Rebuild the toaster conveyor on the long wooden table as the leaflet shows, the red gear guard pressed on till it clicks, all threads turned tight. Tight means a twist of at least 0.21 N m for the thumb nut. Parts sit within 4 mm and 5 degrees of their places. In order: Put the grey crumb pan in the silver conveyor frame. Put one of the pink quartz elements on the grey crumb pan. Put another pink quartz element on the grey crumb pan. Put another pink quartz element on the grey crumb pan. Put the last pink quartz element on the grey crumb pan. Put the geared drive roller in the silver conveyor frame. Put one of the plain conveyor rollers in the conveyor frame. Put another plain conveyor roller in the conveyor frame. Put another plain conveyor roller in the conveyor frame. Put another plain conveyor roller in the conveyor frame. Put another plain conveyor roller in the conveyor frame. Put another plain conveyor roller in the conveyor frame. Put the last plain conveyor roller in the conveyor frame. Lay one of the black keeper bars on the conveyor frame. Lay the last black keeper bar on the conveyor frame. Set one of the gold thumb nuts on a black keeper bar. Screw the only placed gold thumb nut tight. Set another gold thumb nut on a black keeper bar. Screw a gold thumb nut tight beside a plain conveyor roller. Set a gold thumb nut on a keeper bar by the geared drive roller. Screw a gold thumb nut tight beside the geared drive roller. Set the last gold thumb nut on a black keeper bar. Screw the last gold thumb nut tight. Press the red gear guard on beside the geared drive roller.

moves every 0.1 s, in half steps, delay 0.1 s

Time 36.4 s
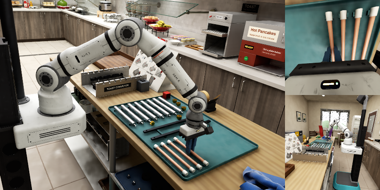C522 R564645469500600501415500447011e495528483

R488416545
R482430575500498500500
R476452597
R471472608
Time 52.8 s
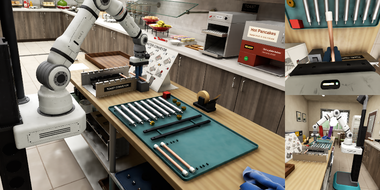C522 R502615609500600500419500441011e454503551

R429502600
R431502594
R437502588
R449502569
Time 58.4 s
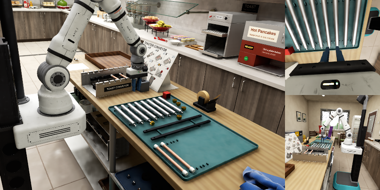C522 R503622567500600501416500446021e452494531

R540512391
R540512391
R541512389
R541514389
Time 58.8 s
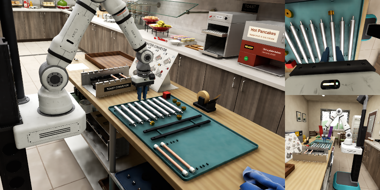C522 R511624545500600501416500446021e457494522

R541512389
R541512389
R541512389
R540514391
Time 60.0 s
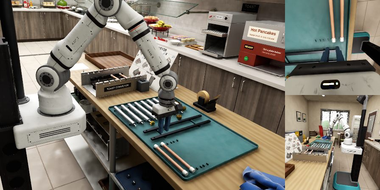C522 R536632480500600501416500446021e475503492

R510502474
hold
R500500500
hold
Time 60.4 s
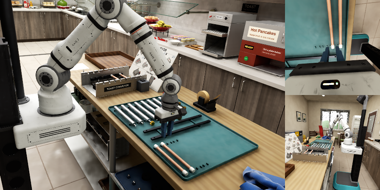C522 R538633476500600501416500446021e477505488

hold
R513508480
R528516458
R541530433500502500500
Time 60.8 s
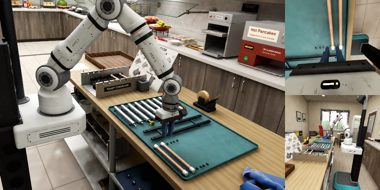C522 R539633473500600500416500446021e477506488

R546538426
R539544438
R526546457
R512546479
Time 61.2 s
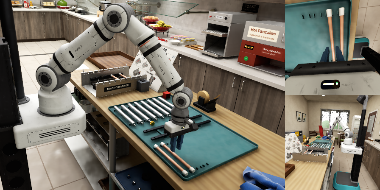C522 R548642460500600501415500447021e486517479

R503542493
R500526500
hold
hold
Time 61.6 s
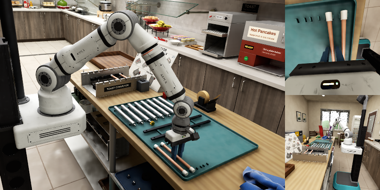C522 R549648459500600500415500447021e489521477

R500500500500500500496
hold
hold
hold
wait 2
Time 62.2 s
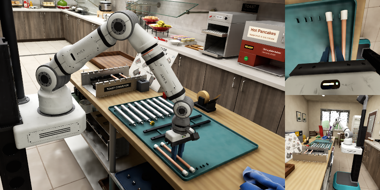C522 R549648459500600500415500447021e489521477

hold
R500500500500500500496
hold
R500500500500500500497
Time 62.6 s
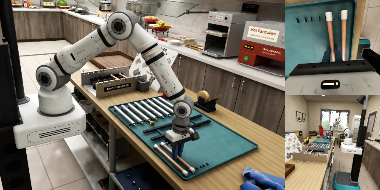C522 R549648459500600500415500447013e489521477

hold
R500500500500500500497
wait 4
R500472500
R498444504
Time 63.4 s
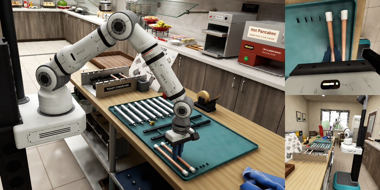C522 R549648459500600500415500447011e489521477

R490418522
R481414546
R473428575500498500500
R465452598
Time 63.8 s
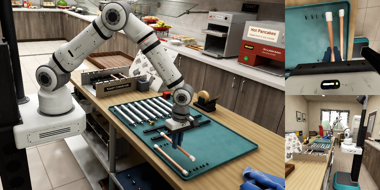C522 R547633465500600500415500447011e480509484

R458474608
R459482611500498500500
R456486612
R458486613502498501500
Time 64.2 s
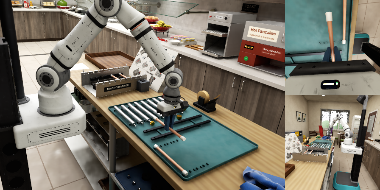C522 R539628483500600500416500446011e474503493

R456486612502498501500
R458484613
R456484612
R456486612502498501500
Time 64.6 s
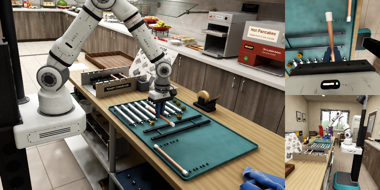C522 R529624509500600500417500445011e466496506

R458486613
R458486613
R458486613500498500500
R456486612
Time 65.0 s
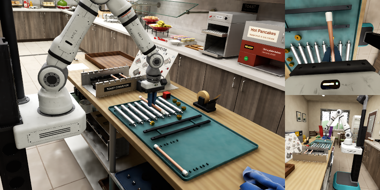C522 R521622528500600500417500444011e461494514

R458484613501498503500
R458484613
R458486613502498501500
R457486615
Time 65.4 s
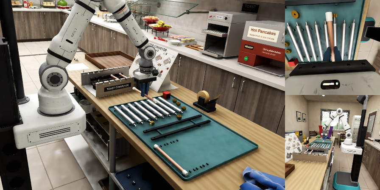C522 R511619553500600500418500443011e454493525

R456486614502498501500
R456488612502498501500
R453490610
R446492610
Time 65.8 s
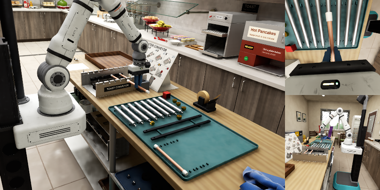C522 R503616573500600500419500442011e451493532

R441494607
R438498604
R437500601
R433502599
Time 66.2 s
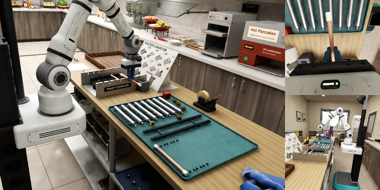C522 R489615596500600500419500442011e445496543

R431502600
R430504598
R433504595
R437504586
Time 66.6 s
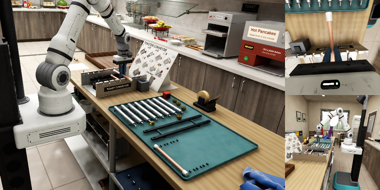C522 R477616614500600500419500442011e441498551

R452502568
R465500548
R483500523
R494498508
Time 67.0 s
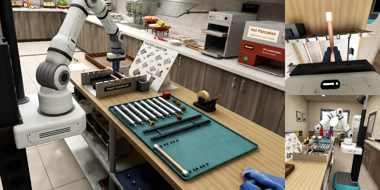C522 R466616628500600500419500442011e438502559

hold
R500500500500498500500
R500500500
hold
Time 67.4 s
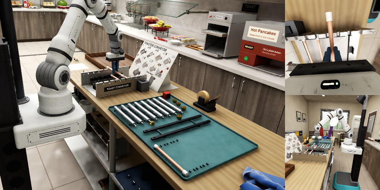C522 R466616629500600500419500441011e437503560

hold
R487502518
R471504540
R455512561
R450520567
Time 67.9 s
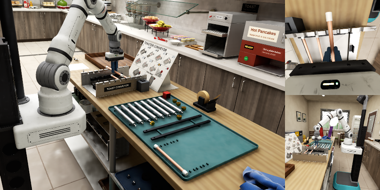C522 R463617632500600500419500441011e437504562

R462536551
R479552528
R494562508
R499564502
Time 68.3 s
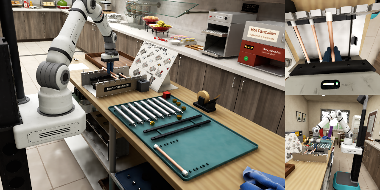C522 R455624642500600500419500441011e434511570

R500556500
R500544500
R500534500
R500526500
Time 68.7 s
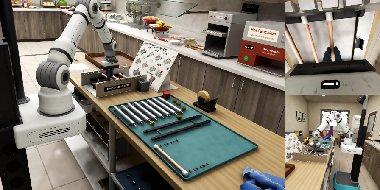C522 R455635643500600500419500441011e436516575

R500516500
hold
hold
R500500500500500500510
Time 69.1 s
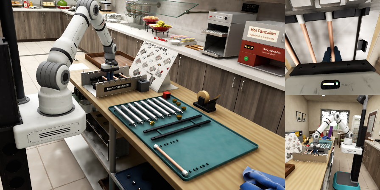C522 R455639643500600500419500441011e436518577

hold
hold
hold
hold
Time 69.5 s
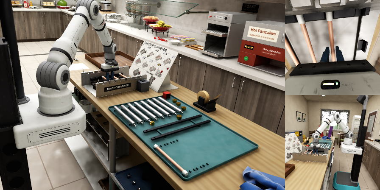C522 R455639643500600500419500441021e436518577

hold
R500474500
R500446500
R502414496
R504402486
